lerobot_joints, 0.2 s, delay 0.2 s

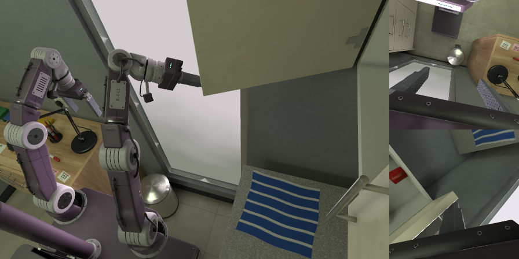R joints -13 20 39 -62 96 -8, 471 -331 1517, 34 -82 -45, 21 54 -82, 0. L joints 0 16 52 0 113 0, 390 187 1353, 0 0 -100, 0 100 0, 110. Torso joints 755. Camera -47 -559 2032, 52 32 -79, 34 -93 -15
{"right_j1.pos": -12.5, "right_j2.pos": 19.8, "right_j3.pos": 39.4, "right_j4.pos": -61.9, "right_j5.pos": 95.8, "right_j6.pos": -8.3, "right_grip.pos": 0, "left_j1.pos": 0.0, "left_j2.pos": 15.6, "left_j3.pos": 51.9, "left_j4.pos": 0.0, "left_j5.pos": 112.6, "left_j6.pos": 0.0, "left_grip.pos": 100, "t1.pos": 755.1}

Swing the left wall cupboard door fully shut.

{"right_j1.pos": -4.8, "right_j2.pos": 10.7, "right_j3.pos": 46.0, "right_j4.pos": -56.4, "right_j5.pos": 99.5, "right_j6.pos": -12.5, "right_grip.pos": 0, "left_j1.pos": -0.1, "left_j2.pos": 15.5, "left_j3.pos": 52.0, "left_j4.pos": 0.0, "left_j5.pos": 112.6, "left_j6.pos": 0.0, "left_grip.pos": 100, "t1.pos": 755.1}
